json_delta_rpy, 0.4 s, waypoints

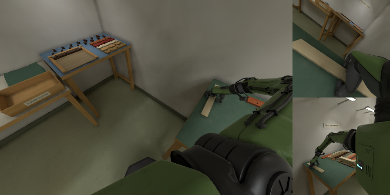R 333 -635 -3, 0 0 -100, 88 48 0, 30, tips 16 16 107, 16 78 107, 6 43 74, -10 40 66. Base. Head -23 52. Camera 118 -28 564, 57 -24 -78, -39 -92 0

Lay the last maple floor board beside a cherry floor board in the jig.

{"arm": {"position": {"x": -0.4, "y": 0.4, "z": -2.7}, "rotation": {"roll": 0.2, "pitch": -0.1, "yaw": 0.0}, "grip": 0.24, "thumb": {"thumb_x": 0.2, "thumb_y": 5.0, "thumb_z": -1.0}, "index": {"index_x": 0.0, "index_y": -5.0, "index_z": 0.0}, "middle": {"middle_x": 0.0, "middle_y": 0.0, "middle_z": -0.6}, "ring": {"ring_x": 0.0, "ring_y": 0.1, "ring_z": -0.7}}, "base": {"forward": -0.3, "left": 0.0, "turn_left": 0.0}, "head": {"pan": 0.2, "tilt": 0.2}}
